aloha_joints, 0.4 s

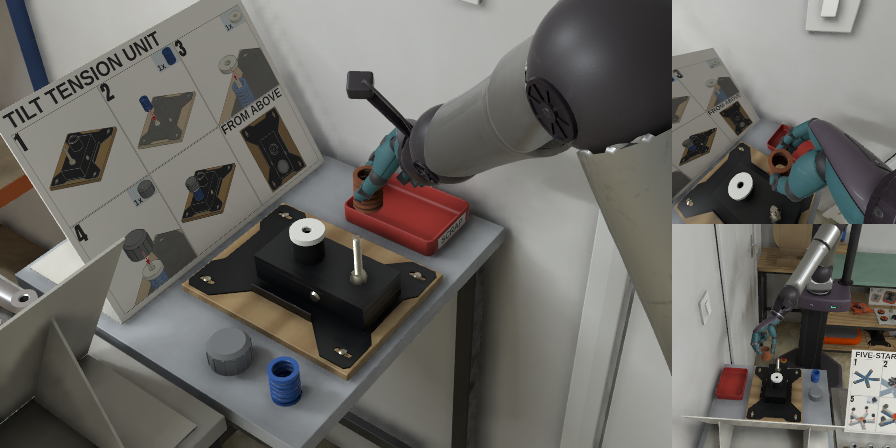R joints -8 31 -32 105 -17 0 89, 622 -193 171, 56 18 -81, 30 -95 0, 30, tips 15 22 124, 24 66 125, 7 67 126, -9 40 58, -21 40 53. Torso joints 641. Camera 52 450 819, 54 -55 -64, -74 -67 -6
[-0.138, 0.541, -0.561, 1.840, -0.299, -0.003, 1.551, 0.31, 0.015, 0.022, 0.124, 0.024, 0.066, 0.125, 0.007, 0.067, 0.126, -0.009, 0.040, 0.058, -0.021, 0.040, 0.053, 0.641]

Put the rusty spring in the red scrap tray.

[-0.183, 0.827, -0.758, 1.570, -0.144, 0.198, 1.774, 0.16, 0.016, 0.040, 0.120, 0.023, 0.059, 0.123, 0.006, 0.058, 0.122, -0.010, 0.043, 0.056, -0.021, 0.042, 0.051, 0.642]
